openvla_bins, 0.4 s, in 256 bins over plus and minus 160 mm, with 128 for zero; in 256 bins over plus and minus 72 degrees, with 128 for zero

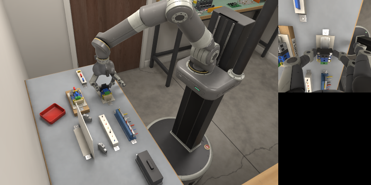R -196 -35 1262, -9 71 70, 88 -27 39, 47, tips 0 -36 175, 30 99 175, 0 34 177, -30 108 170. Camera 1831, 9 -71 -70

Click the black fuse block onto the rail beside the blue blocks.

130 131 128 128 128 128 54 128 128 128 128 128 128 128 128 128 128 128 128
